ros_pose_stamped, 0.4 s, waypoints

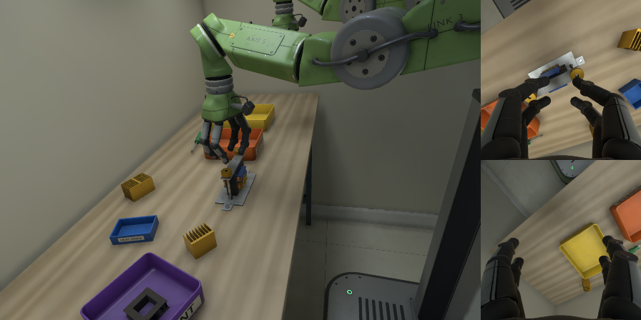R 408 -431 229, 0 0 -100, 55 84 0, 126, tips 18 -74 147, 18 74 147, -18 74 147, -18 -74 147. L 463 58 119, 1 1 -100, 44 90 2, 35, tips 19 25 147, 18 -25 147, -18 -25 146, -18 25 146. Base. Camera 212 621 435, 32 -81 -49, -95 -31 -11
right_pose: {position: {x: 0.4080, y: -0.4309, z: 0.2289}, orientation: {x: -0.285, y: -0.959, z: -0.001, w: 0.002}}
right_gripper: {position: 0.1261}
right_thumb: {thumb_x: 0.0184, thumb_y: -0.0738, thumb_z: 0.1467}
right_index: {index_x: 0.0184, index_y: 0.0737, index_z: 0.1467}
right_middle: {middle_x: -0.0184, middle_y: 0.0737, middle_z: 0.1467}
right_ring: {ring_x: -0.0184, ring_y: -0.0737, ring_z: 0.1467}
left_pose: {position: {x: 0.4631, y: 0.0576, z: 0.1193}, orientation: {x: 0.228, y: 0.974, z: 0.008, w: 0.005}}
left_gripper: {position: 0.0347}
left_thumb: {thumb_x: 0.0185, thumb_y: 0.0253, thumb_z: 0.1466}
left_index: {index_x: 0.0184, index_y: -0.0254, index_z: 0.1467}
left_middle: {middle_x: -0.0184, middle_y: -0.0247, middle_z: 0.1464}
left_ring: {ring_x: -0.0184, ring_y: 0.0247, ring_z: 0.1465}
base: {forward: 0.0000, left: 0.0000, turn_left: 0.000}

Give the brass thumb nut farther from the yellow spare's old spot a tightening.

right_pose: {position: {x: 0.4080, y: -0.4308, z: 0.2289}, orientation: {x: -0.285, y: -0.959, z: -0.001, w: 0.002}}
right_middle: {middle_x: -0.0184, middle_y: 0.0736, middle_z: 0.1467}
left_pose: {position: {x: 0.4693, y: 0.0904, z: 0.1199}, orientation: {x: -0.188, y: 0.982, z: 0.012, w: 0.025}}
left_gripper: {position: 0.0349}
left_thumb: {thumb_x: 0.0185, thumb_y: 0.0251, thumb_z: 0.1465}
left_index: {index_x: 0.0184, index_y: -0.0261, index_z: 0.1467}
left_middle: {middle_x: -0.0184, middle_y: -0.0244, middle_z: 0.1465}
left_ring: {ring_x: -0.0184, ring_y: 0.0245, ring_z: 0.1463}
base: {forward: -0.0001, left: 0.0000, turn_left: 0.000}
